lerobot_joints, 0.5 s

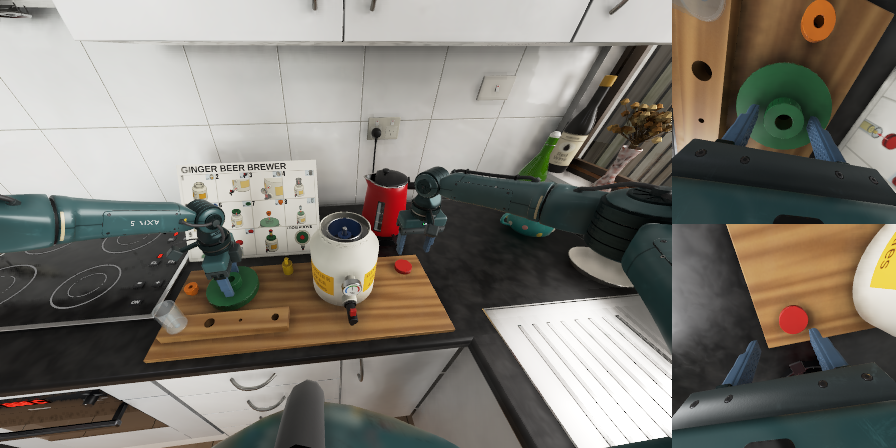R joints 89 42 -101 74 92 -78 32, 555 -281 89, 1 0 -100, 1 100 0, 69. L joints 99 33 -126 80 -76 62 136, 528 226 51, -1 1 -100, 100 8 -1, 68. Torso joints 493. Base. Camera 115 -9 534, 79 -9 -61, -11 -99 0
{"right_j1.pos": 88.7, "right_j2.pos": 41.6, "right_j3.pos": -101.3, "right_j4.pos": 73.8, "right_j5.pos": 92.3, "right_j6.pos": -77.7, "right_j7.pos": 32.5, "right_grip.pos": 62, "left_j1.pos": 99.2, "left_j2.pos": 32.9, "left_j3.pos": -126.3, "left_j4.pos": 80.4, "left_j5.pos": -75.5, "left_j6.pos": 61.8, "left_j7.pos": 136.0, "left_grip.pos": 62, "t1.pos": 493.0, "forward.pos": 0.0, "left.pos": 0.0, "turn_left.pos": 0.0}

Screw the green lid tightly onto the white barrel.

{"right_j1.pos": 88.7, "right_j2.pos": 41.6, "right_j3.pos": -101.3, "right_j4.pos": 73.8, "right_j5.pos": 92.3, "right_j6.pos": -77.7, "right_j7.pos": 32.4, "right_grip.pos": 62, "left_j1.pos": 99.1, "left_j2.pos": 32.8, "left_j3.pos": -126.3, "left_j4.pos": 80.4, "left_j5.pos": -75.6, "left_j6.pos": 61.6, "left_j7.pos": 136.1, "left_grip.pos": 31, "t1.pos": 493.0, "forward.pos": 0.2, "left.pos": 0.0, "turn_left.pos": 0.0}
